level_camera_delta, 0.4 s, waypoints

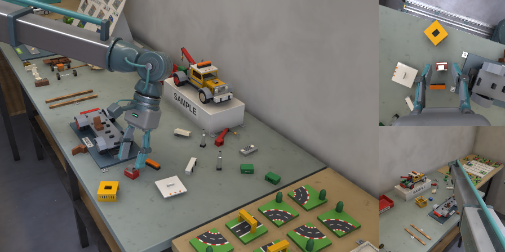R -132 568 768, -25 92 -31, -78 -1 62, 45. Base. Camera 620, 1 53 85, 100 -1 0

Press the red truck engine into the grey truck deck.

R497498496536500471499 B500500500
